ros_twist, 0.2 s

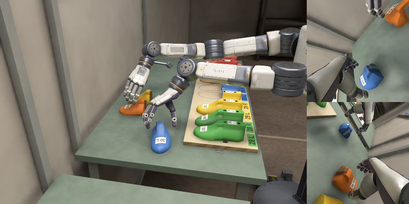R 778 -317 60, 30 -17 -94, 49 87 0, 76, tips 15 1 124, 21 92 126, 4 92 126, -12 92 122, -28 94 108. L 750 -56 60, 9 33 -94, -97 26 0, 83, tips 15 2 124, 21 -96 126, 4 -95 126, -12 -96 122, -27 -96 106. Base. Camera 1026 752 585, -26 -85 -45, -95 30 -2

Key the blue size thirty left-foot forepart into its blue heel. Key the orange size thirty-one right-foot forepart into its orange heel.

right_twist: {linear: {x: -0.002, y: -0.003, z: -0.137}, angular: {x: 0.00, y: 0.00, z: 0.00}}
right_gripper: {position: 0.085}
right_thumb: {thumb_x: 0.000, thumb_y: 0.000, thumb_z: 0.000}
right_index: {index_x: 0.000, index_y: 0.000, index_z: 0.000}
right_middle: {middle_x: 0.000, middle_y: 0.000, middle_z: 0.000}
right_ring: {ring_x: 0.000, ring_y: 0.000, ring_z: 0.000}
right_little: {little_x: 0.000, little_y: 0.000, little_z: 0.000}
left_twist: {linear: {x: 0.004, y: 0.001, z: -0.137}, angular: {x: 0.01, y: 0.04, z: 0.04}}
left_gripper: {position: 0.083}
left_thumb: {thumb_x: 0.000, thumb_y: 0.000, thumb_z: 0.000}
left_index: {index_x: 0.000, index_y: 0.000, index_z: 0.000}
left_middle: {middle_x: 0.000, middle_y: 0.000, middle_z: 0.000}
left_ring: {ring_x: 0.000, ring_y: 0.000, ring_z: 0.000}
left_little: {little_x: 0.000, little_y: 0.000, little_z: 0.000}
cmd_vel: {linear: {x: 0.000, y: 0.000}, angular: {z: 0.00}}
